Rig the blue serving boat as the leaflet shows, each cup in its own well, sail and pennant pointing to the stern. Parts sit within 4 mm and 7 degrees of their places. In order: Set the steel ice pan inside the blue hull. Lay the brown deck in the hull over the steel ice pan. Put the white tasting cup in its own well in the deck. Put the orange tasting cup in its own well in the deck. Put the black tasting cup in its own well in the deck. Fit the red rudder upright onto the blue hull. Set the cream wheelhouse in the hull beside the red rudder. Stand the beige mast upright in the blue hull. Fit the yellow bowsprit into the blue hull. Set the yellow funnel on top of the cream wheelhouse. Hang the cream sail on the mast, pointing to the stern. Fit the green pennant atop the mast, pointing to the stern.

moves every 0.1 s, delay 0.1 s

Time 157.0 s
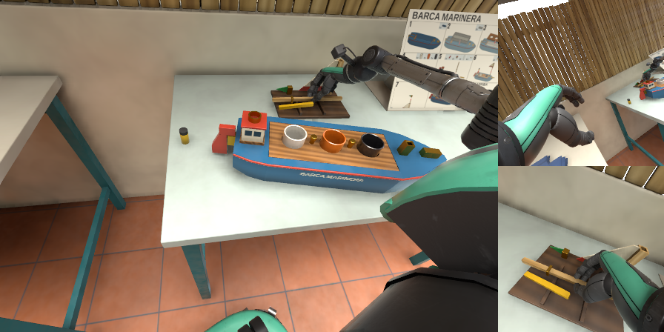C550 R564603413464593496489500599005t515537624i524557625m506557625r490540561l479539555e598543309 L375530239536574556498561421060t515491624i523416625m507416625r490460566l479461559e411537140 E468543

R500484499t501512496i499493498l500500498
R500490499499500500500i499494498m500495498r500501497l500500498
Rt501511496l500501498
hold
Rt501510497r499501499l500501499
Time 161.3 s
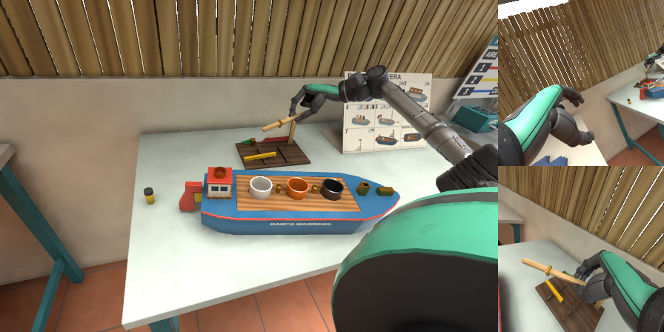C538 R545571407452588497435467569006t515536624i524557626m507557625r490543556l478541551e596549312 L375535219527574561509561421060t515491624i523416625m507416625r490460566l479461559e425541125 E460532

R511465485509484506500t501507498e500491502
R512467484510484506500t501508498e501489501
R514470482511486506500m500496498l501500500e502497499
R516474480513487506500r500500499
R517483477514490506500
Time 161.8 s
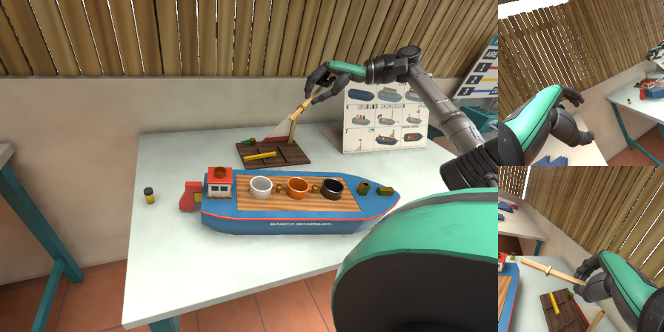C538 R551553399444583500424449541006t515536624i524557626m506557625r490543557l478541552e596547312 L375535219527574561509561421060t515491624i523416625m507416625r490460566l479461559e425541125 E460532

R519491475516493506500
R520498474517497505500
R520501474518499503500
R518502475518500501500t501506498m500497499
R517501476518501500500r500500501
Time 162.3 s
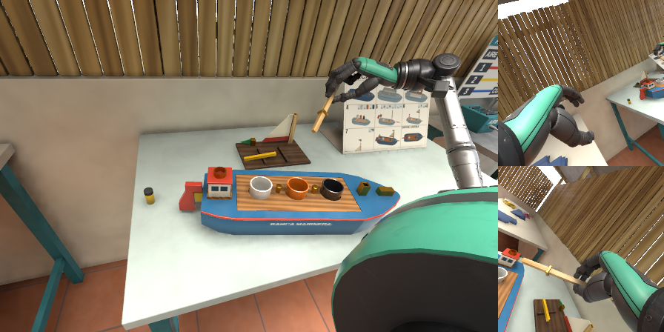C538 R560548388437576518426435516006t515536624i524557625m506557625r490543557l478541552e597563305 L375535219527574561509561421060t515491624i523416625m507416625r490460566l479461559e425541125 E460532

R515501478518503499500
R513501479518503497500
R512501480518503495500
R512501481518504494500t501508498i499496499r500500499
R512501481517504492500
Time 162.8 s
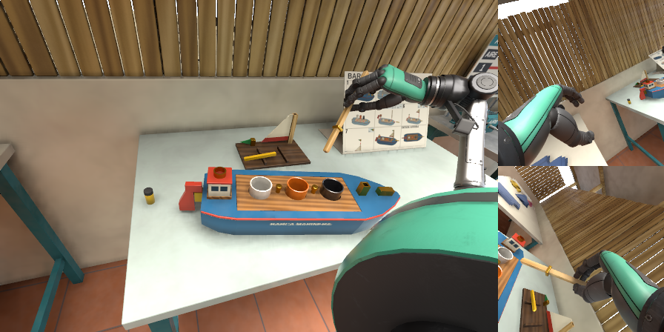C538 R569548376443566548423436496006t515536624i524557625m507557625r490543558l478541552e594580293 L375535219527574561509561421060t515491624i523416625m507416625r490460566l479461559e425541125 E460532

R512501481516503491500m499496498
R512501481515503489500
R512501482514504488500t501506498
R511501482514504488500i499497499m500497499
R510501482514503488500t501505498r500499501l500500501e500509484
